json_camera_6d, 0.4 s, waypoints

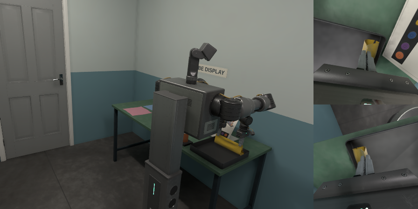R 646 309 1659, -7 95 29, -80 12 -58, 3. L 521 251 1815, -7 95 30, 80 -12 59, 3. Base. Camera 1636, 7 -95 -30
{"right": {"position": [0.646, 0.309, 1.659], "rotation": [0.593, 0.277, -0.756, -0.802, 0.122, -0.584], "gripper": 0.003}, "left": {"position": [0.521, 0.251, 1.815], "rotation": [-0.597, -0.280, 0.752, 0.799, -0.121, 0.589], "gripper": 0.003}, "base": [0.000, 0.000, 0.000]}

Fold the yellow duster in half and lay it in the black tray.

{"right": {"position": [0.627, 0.330, 1.652], "rotation": [0.593, 0.277, -0.756, -0.802, 0.121, -0.585], "gripper": 0.005}, "left": {"position": [0.503, 0.272, 1.809], "rotation": [-0.596, -0.280, 0.752, 0.799, -0.120, 0.589], "gripper": 0.003}, "base": [0.000, 0.000, 0.000]}
